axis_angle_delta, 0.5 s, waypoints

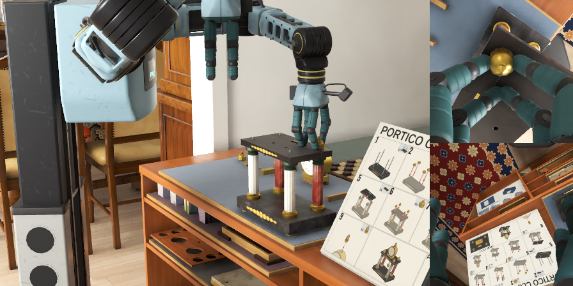R 269 -232 424, 0 0 -100, 0 100 0, 112, tips 19 -66 131, 19 66 131, -19 66 131, -19 -66 131. L 460 81 206, 0 0 -100, -49 -87 0, 17, tips 19 17 130, 19 -17 130, -19 -5 130, -19 5 130. Base. Camera 276 -1463 603, -2 97 -25, 100 1 -2

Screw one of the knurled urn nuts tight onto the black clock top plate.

right position: 0.0 -0.1 0.0; rotation: -1.00 -0.04 0.03 0.1; index: 0.0 0.0 0.0; middle: 0.0 0.0 0.0
left position: 0.3 0.4 0.0; rotation: 0.00 0.01 -1.00 15.5; gripper: 0.2; thumb: 0.0 -1.9 -0.8; index: 0.0 2.9 -1.5; middle: 0.0 2.5 -1.8; ring: 0.0 -2.7 -1.8
base: 0.0 0.0 0.0
